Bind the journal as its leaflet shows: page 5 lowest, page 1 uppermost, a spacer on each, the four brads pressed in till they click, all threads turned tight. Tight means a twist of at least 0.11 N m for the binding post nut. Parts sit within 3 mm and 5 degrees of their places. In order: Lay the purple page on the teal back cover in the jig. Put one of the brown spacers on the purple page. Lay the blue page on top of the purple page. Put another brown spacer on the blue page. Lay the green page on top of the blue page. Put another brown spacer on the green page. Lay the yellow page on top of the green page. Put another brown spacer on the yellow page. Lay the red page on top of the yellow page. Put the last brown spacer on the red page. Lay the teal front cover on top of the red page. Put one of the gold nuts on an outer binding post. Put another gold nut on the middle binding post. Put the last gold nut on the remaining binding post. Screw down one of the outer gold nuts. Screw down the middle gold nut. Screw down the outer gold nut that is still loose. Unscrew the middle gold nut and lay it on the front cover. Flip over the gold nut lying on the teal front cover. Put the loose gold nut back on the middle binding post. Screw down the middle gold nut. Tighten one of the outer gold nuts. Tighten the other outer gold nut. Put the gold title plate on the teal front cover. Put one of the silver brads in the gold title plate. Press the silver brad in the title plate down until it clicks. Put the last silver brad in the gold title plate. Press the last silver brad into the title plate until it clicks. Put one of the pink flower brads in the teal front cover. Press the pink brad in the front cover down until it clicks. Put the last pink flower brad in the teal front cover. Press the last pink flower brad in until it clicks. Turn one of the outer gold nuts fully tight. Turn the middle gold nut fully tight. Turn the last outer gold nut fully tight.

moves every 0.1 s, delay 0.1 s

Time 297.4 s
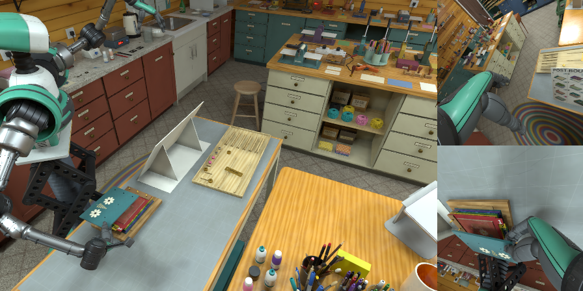C538 R398716411468504595501600496000t515541624i524554625m507555624r490543556l478541551e335659389 L421597598500600500405500468096t515512623i521394624m504394625r487393622l472396602e343611620

hold
hold
R499499504
hold
hold
hold
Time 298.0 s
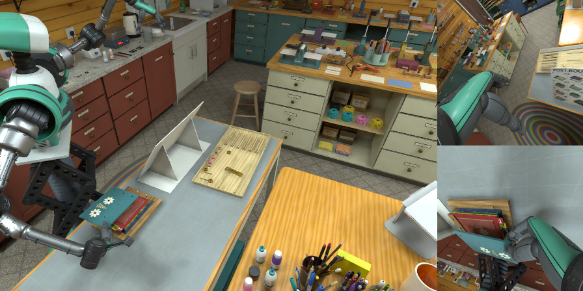C538 R398716411467504594501600496000t515541624i523554625m507554624r490543556l478541551e335659389 L421597597500600500405500468096t515512623i521394624m504394625r487393622l472396602e343611620

R512506512501500502500
R525510523502501503500
R530511526500501503500
R524509522498501504500
R514505513
